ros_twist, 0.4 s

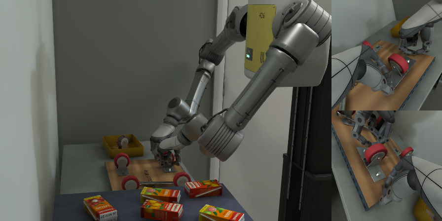R 367 -352 821, 4 3 -100, 80 60 5, 3, tips 17 36 122, 19 65 123, 7 47 72, -10 44 64. L 360 -223 848, -7 -28 -96, -90 43 -5, 4, tips 17 -36 122, 19 -65 124, 7 -49 68, -11 -46 60. Base. Camera 688 1297 1445, -19 -95 -24, -98 19 2

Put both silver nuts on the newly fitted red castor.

right_twist: {linear: {x: -0.002, y: 0.026, z: 0.029}, angular: {x: 0.00, y: 0.00, z: -0.06}}
right_gripper: {position: 0.000}
right_thumb: {thumb_x: 0.000, thumb_y: 0.000, thumb_z: 0.000}
right_index: {index_x: 0.000, index_y: 0.000, index_z: 0.000}
right_middle: {middle_x: 0.000, middle_y: 0.001, middle_z: -0.008}
right_ring: {ring_x: 0.000, ring_y: 0.002, ring_z: -0.006}
left_twist: {linear: {x: -0.002, y: -0.002, z: -0.032}, angular: {x: 0.02, y: 0.01, z: -0.02}}
left_gripper: {position: 0.000}
left_thumb: {thumb_x: 0.000, thumb_y: 0.000, thumb_z: 0.000}
left_index: {index_x: 0.000, index_y: 0.000, index_z: 0.000}
left_middle: {middle_x: 0.000, middle_y: 0.000, middle_z: 0.000}
left_ring: {ring_x: 0.000, ring_y: 0.000, ring_z: 0.000}
cmd_vel: {linear: {x: 0.000, y: 0.000}, angular: {z: 0.000}}
